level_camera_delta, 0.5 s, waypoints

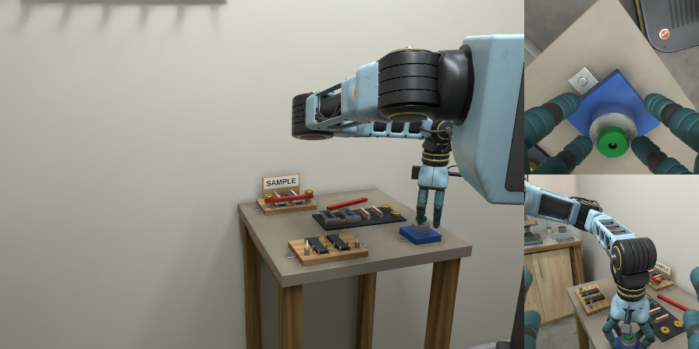R 578 152 884, -97 7 22, 22 0 98, 112, tips 19 -66 131, 19 66 131, -19 66 131, -19 -66 131. L 401 408 963, 0 100 -1, -41 -1 -91, 46, tips 19 31 131, 19 -31 131, -19 -23 130, -19 24 130. Base. Camera 468, -1 29 96, 100 2 0

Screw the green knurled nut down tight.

R500500500500500500500 L496500520501356500499t500500500i500500500m500493501r500507501
